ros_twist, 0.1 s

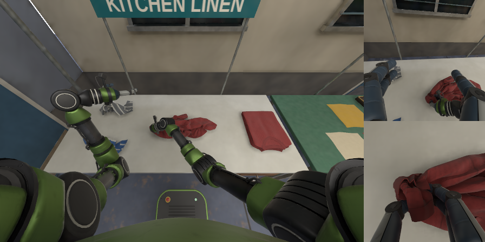R 601 196 831, 47 17 -87, 34 -94 0, 0, tips 0 -6 145, 12 6 147, -12 8 148. L 588 298 1234, 87 -15 -47, -17 -99 0, 111, tips 0 65 145, 12 -63 146, -12 -63 147. Base. Head 0 55. Camera 106 2 1643, 57 0 -82, 0 -100 0

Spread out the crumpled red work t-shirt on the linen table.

right_twist: {linear: {x: -0.001, y: 0.028, z: -0.011}, angular: {x: -0.01, y: 0.09, z: 0.00}}
right_gripper: {position: 0.000}
right_thumb: {thumb_x: 0.000, thumb_y: 0.000, thumb_z: 0.000}
right_index: {index_x: 0.000, index_y: 0.000, index_z: 0.000}
right_middle: {middle_x: 0.000, middle_y: 0.000, middle_z: 0.000}
left_twist: {linear: {x: 0.000, y: 0.000, z: 0.000}, angular: {x: 0.00, y: 0.00, z: 0.00}}
left_gripper: {position: 0.111}
left_thumb: {thumb_x: 0.000, thumb_y: 0.000, thumb_z: 0.000}
left_index: {index_x: 0.000, index_y: 0.000, index_z: 0.000}
left_middle: {middle_x: 0.000, middle_y: 0.000, middle_z: 0.000}
cmd_vel: {linear: {x: 0.000, y: 0.000}, angular: {z: 0.00}}
head: {pan: 0.00, tilt: 0.00}
